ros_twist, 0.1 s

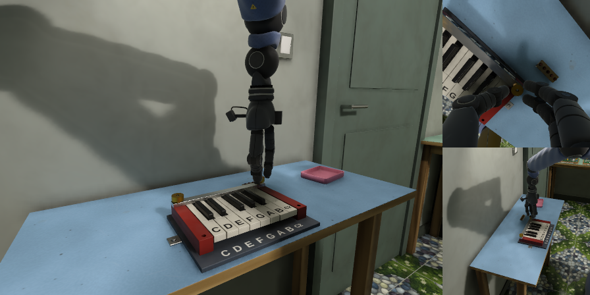R 334 -727 872, 0 0 -100, -65 -76 1, 26, tips 0 -25 177, 15 23 178, -15 24 178. Base. Camera 608 -241 1047, -33 -92 -20, -94 34 -1

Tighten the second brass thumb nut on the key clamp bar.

twist: {linear: {x: 0.001, y: -0.004, z: -0.001}, angular: {x: 0.01, y: -0.01, z: 1.81}}
gripper: {position: 0.027}
thumb: {thumb_x: 0.000, thumb_y: 0.000, thumb_z: 0.000}
index: {index_x: 0.000, index_y: 0.000, index_z: 0.000}
middle: {middle_x: 0.000, middle_y: 0.000, middle_z: 0.000}
cmd_vel: {linear: {x: 0.000, y: 0.000}, angular: {z: 0.00}}
